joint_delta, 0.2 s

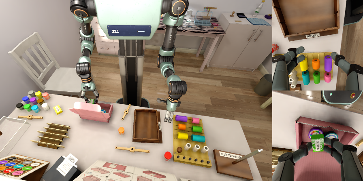R joints -38 13 129 10 -72 -87, 286 -264 100, 31 3 -95, -9 100 0, 25, tips 0 -20 145, 12 22 146, -12 21 146. L joints -1 -2 108 -2 -107 -16, 406 231 126, 0 0 -100, -97 26 0, 66, tips 0 42 146, 12 -41 146, -12 -41 146. Torso joints 805. Base. Camera 836 29 817, -67 1 -74, 1 100 1

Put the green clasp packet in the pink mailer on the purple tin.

R520481450496529474486t500508497i500494498m500493498 L500500500500500500501t500501500i500500500m500500500 B500500500
